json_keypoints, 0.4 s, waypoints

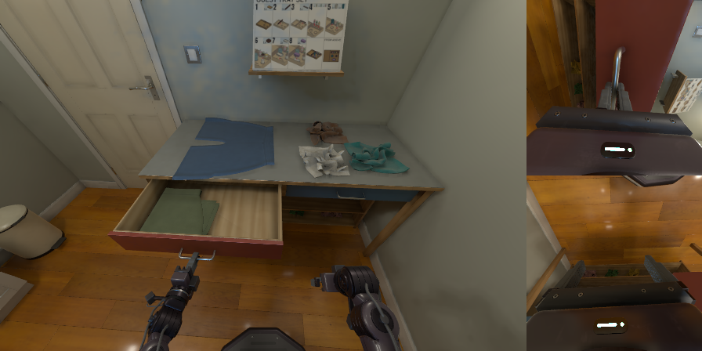R 325 -231 696, 26 0 -97, 0 100 0, 110. L 410 256 694, 96 -6 -26, 26 -2 97, 10. Base. Head 0 43. Camera 138 1 1375, 73 0 -68, 0 -100 0
{"right": {"points": [294.7, -230.2, 812.3, 325.3, -295.5, 696.5, 325.5, -165.5, 696.2]}, "left": {"points": [294.4, 263.3, 725.6, 413.9, 256.3, 708.5, 406.1, 256.7, 679.8]}, "base": [0.0, 0.0, 0.000], "head": [0.001, 0.750]}

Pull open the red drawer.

{"right": {"points": [294.1, -230.5, 812.6, 324.8, -295.8, 696.7, 325.1, -165.8, 696.5]}, "left": {"points": [275.8, 263.7, 726.1, 393.9, 256.2, 704.0, 388.6, 256.6, 684.7]}, "base": [0.1, 0.0, 0.000]}
